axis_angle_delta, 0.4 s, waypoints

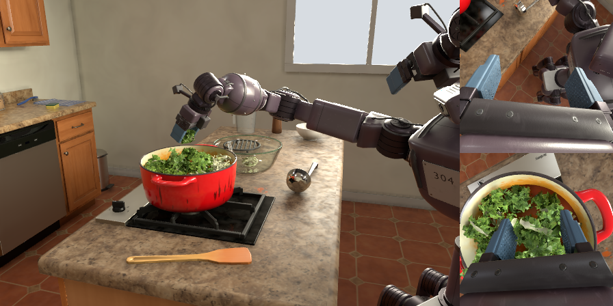R 778 -544 1144, 29 -46 -84, -85 -53 0, 63. L 487 18 1343, -27 -76 -60, -96 28 8, 94. Camera 1195 527 1436, -45 -84 -30, -88 48 0

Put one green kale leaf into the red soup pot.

right position: 0.5 -0.3 -3.3; rotation: 0.35 -0.27 -0.90 0.1; gripper: 4.4
left position: -0.1 0.0 0.0
